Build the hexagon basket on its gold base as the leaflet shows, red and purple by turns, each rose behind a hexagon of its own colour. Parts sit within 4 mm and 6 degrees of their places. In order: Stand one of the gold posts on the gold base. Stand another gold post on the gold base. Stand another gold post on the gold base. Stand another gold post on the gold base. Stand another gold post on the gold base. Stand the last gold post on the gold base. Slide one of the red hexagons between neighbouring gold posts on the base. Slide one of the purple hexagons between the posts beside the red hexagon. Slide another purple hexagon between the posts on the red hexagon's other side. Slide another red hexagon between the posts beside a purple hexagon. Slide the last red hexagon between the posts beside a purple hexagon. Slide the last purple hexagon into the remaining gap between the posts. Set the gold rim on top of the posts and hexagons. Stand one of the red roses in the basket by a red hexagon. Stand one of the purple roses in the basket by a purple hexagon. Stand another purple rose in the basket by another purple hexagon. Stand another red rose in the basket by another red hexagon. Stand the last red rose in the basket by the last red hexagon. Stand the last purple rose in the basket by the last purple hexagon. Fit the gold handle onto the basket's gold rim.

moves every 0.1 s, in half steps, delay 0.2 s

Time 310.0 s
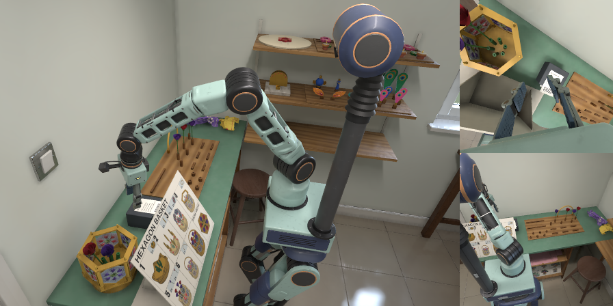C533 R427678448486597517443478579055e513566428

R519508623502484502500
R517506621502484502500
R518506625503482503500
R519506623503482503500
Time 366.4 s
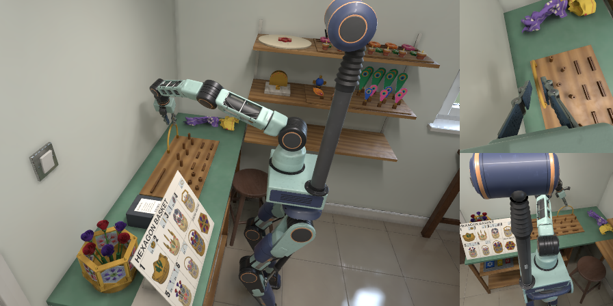C533 R429694616507589545599500484026e487614527

R503522512
R505542521500500500496
R502538520
R503520512
R501506504
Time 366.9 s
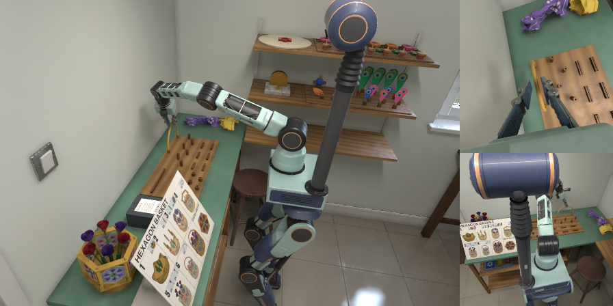C533 R429700619508589545599500484023e487618530

hold
hold
R500500500500500500478
hold
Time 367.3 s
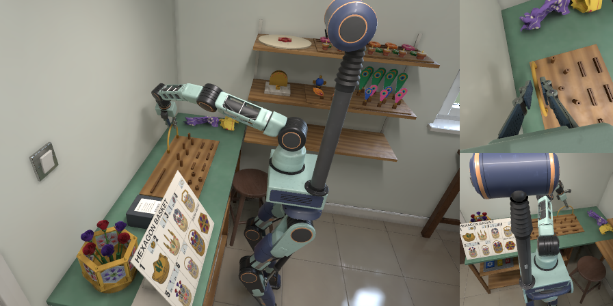C533 R429702620507589545599500484022e487619531

hold
hold
hold
hold
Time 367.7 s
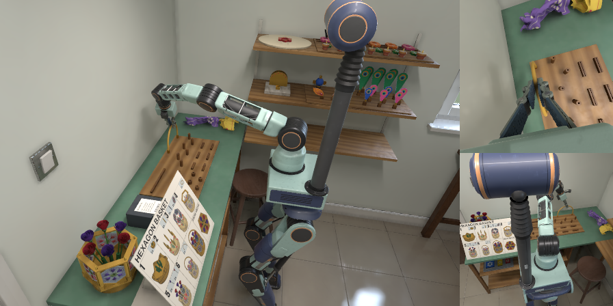C533 R429702620507589546599500484008e487619531

hold
hold
R500472500
R498442492
R497432460500498500500e501448457
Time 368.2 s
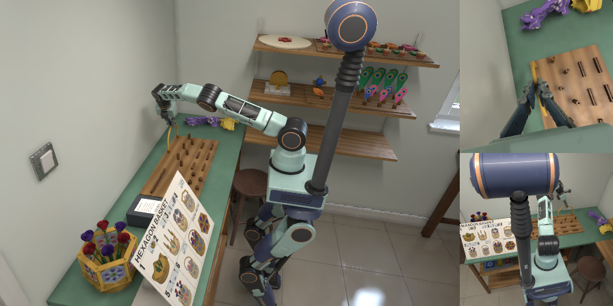C533 R429701620507589545599500484008e487618530

R493442422500494500500e497436423
R489454396500488498500
R491460383500482498500
R490464381500476498500
